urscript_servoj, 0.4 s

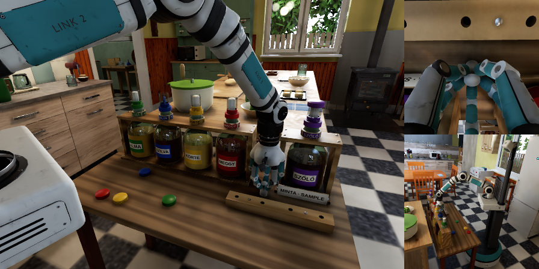R joints 10 61 76 0 42 -66, 682 -113 49, 0 0 -100, 56 83 0, 23, tips 0 -19 147, 18 -6 147, 12 16 148, -11 16 148, -17 -5 148. Torso joints 693. Base. Camera 117 -390 491, 65 65 -40, 69 -72 -3
servoj([0.1813, 1.0730, 1.3305, 0.0015, 0.7314, -1.1603])
rq_move(219)
set_thumb([0.000, -0.019, 0.147])
set_index([0.018, -0.006, 0.147])
set_middle([0.012, 0.016, 0.148])
set_ring([-0.011, 0.016, 0.148])
set_little([-0.017, -0.005, 0.148])
set_torso([0.693])
set_base([0.000, 0.000, 0.0000])

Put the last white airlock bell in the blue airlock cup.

servoj([0.1790, 1.0116, 1.3948, 0.0016, 0.7282, -1.1581])
rq_move(247)
set_thumb([0.000, -0.008, 0.142])
set_index([0.006, -0.002, 0.140])
set_middle([0.002, 0.003, 0.139])
set_ring([-0.001, 0.002, 0.139])
set_little([-0.003, -0.001, 0.139])
set_base([0.000, 0.000, 0.0001])
